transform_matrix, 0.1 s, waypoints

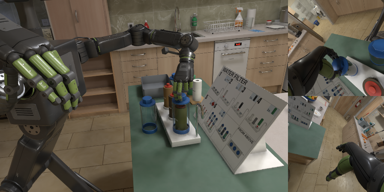R 309 -383 462, 0 0 -100, 100 0 0, 96, tips 15 -12 123, 21 106 124, 4 106 125, -13 107 122, -28 104 102. L 510 161 211, 1 0 -100, 20 98 1, 39, tips 14 -19 124, 24 -73 125, 7 -73 125, -10 -40 61, -21 -40 55. Base. Camera 543 -652 595, -21 88 -42, 98 19 -9
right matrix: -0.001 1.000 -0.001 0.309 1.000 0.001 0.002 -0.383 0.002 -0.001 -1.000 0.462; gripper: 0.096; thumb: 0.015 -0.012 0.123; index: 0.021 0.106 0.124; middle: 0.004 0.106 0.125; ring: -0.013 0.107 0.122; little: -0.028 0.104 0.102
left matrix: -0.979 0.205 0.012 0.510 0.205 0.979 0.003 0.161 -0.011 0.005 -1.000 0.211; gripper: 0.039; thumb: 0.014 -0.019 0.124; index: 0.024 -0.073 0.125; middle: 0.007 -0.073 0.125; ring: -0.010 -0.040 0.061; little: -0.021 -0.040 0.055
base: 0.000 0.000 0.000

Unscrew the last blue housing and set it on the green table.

right matrix: 0.000 1.000 -0.001 0.309 1.000 0.000 0.001 -0.383 0.001 -0.001 -1.000 0.462
left matrix: -0.977 -0.211 0.013 0.510 -0.211 0.977 -0.004 0.161 -0.012 -0.006 -1.000 0.211; gripper: 0.025; thumb: 0.017 -0.035 0.121; index: 0.023 -0.064 0.123; middle: 0.006 -0.063 0.122; ring: -0.010 -0.040 0.059; little: -0.020 -0.039 0.055
